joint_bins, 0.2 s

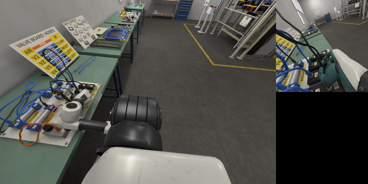R joints 3 13 108 -48 -88 137, 426 -453 73, 71 -44 -55, -52 -85 0, 1, tips 19 35 105, 19 57 108, 7 45 62, -10 43 56, -22 42 51. Torso joints 340. Base. Head -85 49. Camera 16 -82 577, 3 -65 -76, -100 -9 4

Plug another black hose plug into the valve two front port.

128 127 126 127 130 130 0 128 127 129 128 128 128 128 128 128 128 128 128 128 128 128 128 128 128 128 128 128
